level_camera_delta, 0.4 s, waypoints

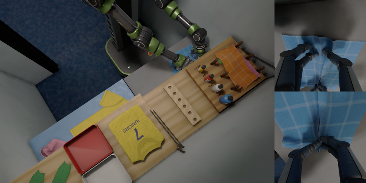R 290 1381 467, 0 100 0, 42 0 -91, 0, tips 0 -7 141, 12 7 144, -12 8 144. L 445 1380 547, 0 100 2, 42 2 -91, 15, tips 0 13 145, 12 -29 146, -12 -10 146. Base. Camera 1376, 0 98 19, 100 0 0

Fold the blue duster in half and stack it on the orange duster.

R500502500500500500500t500510495i500488495m500490496 L499504502501500501485t500480490i500517496m500517494 B500500500
